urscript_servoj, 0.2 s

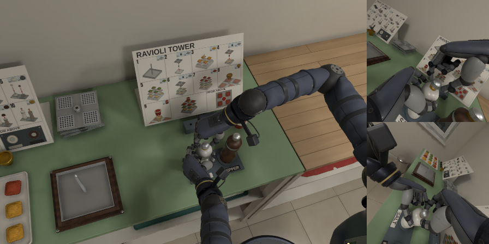R joints 80 63 -73 113 75 -65 24, 538 -234 185, 0 0 -100, 90 45 0, 15, tips 15 24 124, 15 66 125, 7 43 71, -10 40 64, -21 40 58. L joints 101 -1 -129 87 160 24 30, 539 -232 141, -13 -88 -45, -99 15 0, 31, tips 16 -14 124, 16 -75 125, 7 -45 63, -10 -43 56, -22 -42 51. Torso joints 710. Base. Camera 529 211 1015, 10 -51 -85, -95 -31 7
servoj([1.4012, 1.1029, -1.2671, 1.9658, 1.3081, -1.1414, 0.4240]) # right
rq_move(214) # right
set_thumb([0.015, 0.024, 0.124]) # right
set_index([0.015, 0.066, 0.125]) # right
set_middle([0.007, 0.043, 0.071]) # right
set_ring([-0.010, 0.040, 0.064]) # right
set_little([-0.021, 0.040, 0.058]) # right
servoj([1.7659, -0.0207, -2.2524, 1.5258, 2.7873, 0.4257, 0.5246]) # left
rq_move(173) # left
set_thumb([0.016, -0.014, 0.124]) # left
set_index([0.016, -0.075, 0.125]) # left
set_middle([0.007, -0.045, 0.063]) # left
set_ring([-0.010, -0.043, 0.056]) # left
set_little([-0.022, -0.042, 0.051]) # left
set_torso([0.710])
set_base([0.000, 0.000, 0.0000])

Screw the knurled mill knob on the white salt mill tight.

servoj([1.4020, 1.1028, -1.2671, 1.9663, 1.3078, -1.1426, 0.4248]) # right
rq_move(219) # right
set_thumb([0.004, 0.026, 0.124]) # right
set_index([0.026, 0.064, 0.125]) # right
servoj([1.7670, -0.0211, -2.2526, 1.5272, 2.7888, 0.4259, 0.5248]) # left
rq_move(213) # left
set_thumb([0.017, -0.032, 0.121]) # left
set_index([0.017, -0.057, 0.121]) # left
set_middle([0.007, -0.045, 0.062]) # left
set_ring([-0.011, -0.042, 0.056]) # left
set_little([-0.021, -0.041, 0.052]) # left
